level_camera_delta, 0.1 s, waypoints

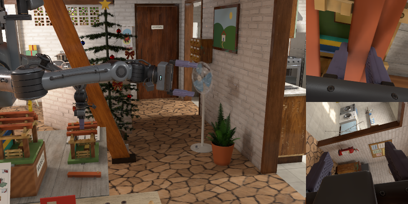R 134 194 1063, 96 10 -25, 7 -99 -13, 94. L -489 674 1988, -1 100 0, 17 0 -99, 33. Base. Camera 1692, 0 25 97, 100 1 0

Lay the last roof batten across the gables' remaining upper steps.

R500500500501500499500 L500498500501501499467 B500501500
